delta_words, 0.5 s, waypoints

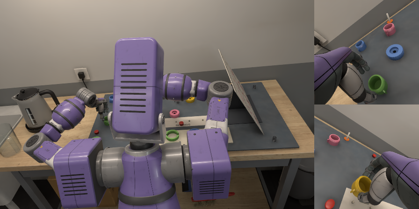R -88 727 975, -1 100 2, 21 -2 98, 37, tips 15 21 124, 24 74 125, 6 73 125, -10 42 56. L -385 777 1003, 0 100 0, -1 0 -100, 53, tips 15 -13 124, 24 -81 125, 6 -81 125, -10 -40 66. Base. Camera 855, -7 59 80, 99 12 0

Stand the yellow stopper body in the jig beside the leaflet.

R right 87 up 14 near 79 tipnear 1 cw 31 close 15t501517496i499491498m500493497r500500500 L right 0 open 1t500500500i500500500m500500500r500500500
